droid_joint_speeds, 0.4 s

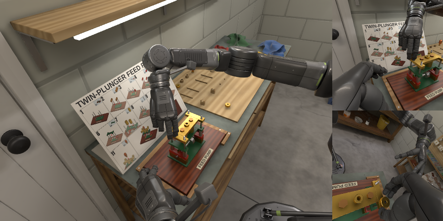R joints 101 15 -74 54 118 -94 -71, 564 -35 164, 0 1 -100, -41 91 1, 28, tips 15 25 124, 24 68 125, 7 68 125, -10 40 66, -21 39 60. L joints 83 60 -67 106 105 -45 20, 519 140 152, -13 -60 -79, -89 43 -18, 96, tips 15 12 123, 21 -106 124, 4 -106 125, -13 -107 122, -28 -104 102. Torso joints 193. Base. Camera 426 362 610, 26 -71 -65, -96 -28 -8

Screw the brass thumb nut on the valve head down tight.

[0.00, -0.01, 0.00, -0.02, 0.00, -0.01, -0.01, 0.71, 0.000, 0.000, 0.000, 0.000, 0.000, 0.000, 0.000, 0.000, 0.000, 0.000, 0.000, 0.000, 0.000, 0.000, 0.000, 0.00, 0.00, 0.00, 0.00, 0.00, 0.00, -0.01, 0.00, 0.000, 0.000, 0.000, 0.000, 0.000, 0.000, 0.000, 0.000, 0.000, 0.000, 0.000, 0.000, 0.000, 0.000, 0.000, 0.000, 0.000, 0.000, 0.000]
